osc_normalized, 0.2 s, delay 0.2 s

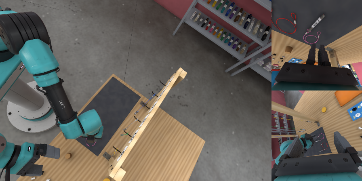R 595 -262 253, 77 4 -64, -40 -75 -53, 94. L 701 -126 64, 14 -27 -95, 97 24 8, 11. Camera 764 -145 897, 6 39 -92, 93 32 20

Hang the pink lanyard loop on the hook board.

[0.000, 0.000, 0.000, 0.000, 0.000, 0.000, -1.00, 0.014, 0.003, -0.022, -0.025, 0.023, 0.031, 0.76]
